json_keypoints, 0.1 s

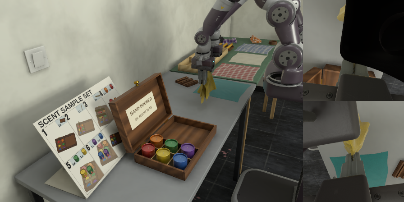R 403 83 208, 0 0 -100, 100 2 0, 3. L 402 190 181, 1 -12 -99, -100 -2 -1, 7. Base. Camera -5 1253 650, 50 -74 -45, -85 -53 -6
{"right": {"points": [403.1, 83.0, 327.7, 391.8, 83.2, 207.7, 414.7, 83.7, 207.7]}, "left": {"points": [400.7, 204.1, 300.0, 388.4, 189.9, 180.7, 415.5, 190.3, 180.9]}, "base": [0.0, 0.0, 0.000]}

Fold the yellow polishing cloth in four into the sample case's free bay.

{"right": {"points": [403.0, 82.9, 327.7, 390.5, 83.0, 207.7, 416.0, 83.6, 207.7]}, "left": {"points": [400.8, 195.7, 313.4, 387.9, 192.1, 193.3, 415.7, 192.5, 193.5]}, "base": [0.0, 0.1, 0.000]}
